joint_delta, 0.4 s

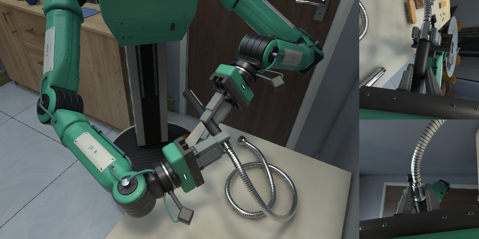R joints 55 10 -45 55 -35 74 -4, 696 54 188, -21 94 26, 2 28 -96, 23. L joints 52 38 -49 114 61 -55 78, 623 47 185, 49 -71 -51, 1 -58 81, 23. Torso joints 640. Camera 1063 -137 605, -73 19 -66, 25 97 1

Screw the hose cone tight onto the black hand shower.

R534529455533453474551496 L499501501501500501500477
